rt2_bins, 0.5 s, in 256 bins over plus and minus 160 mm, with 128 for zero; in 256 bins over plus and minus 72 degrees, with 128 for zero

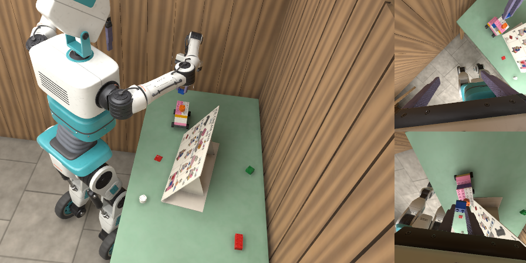R 514 -172 954, -39 -11 -91, 25 -97 0, 30. L 272 137 1195, 0 0 -100, 0 -100 0, 128. Base. Camera -621 -1004 2182, 58 36 -74, 62 -78 11

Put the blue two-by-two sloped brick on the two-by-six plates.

0 131 120 92 128 128 160 254 128 128 128 128 128 128 0 128 128 128
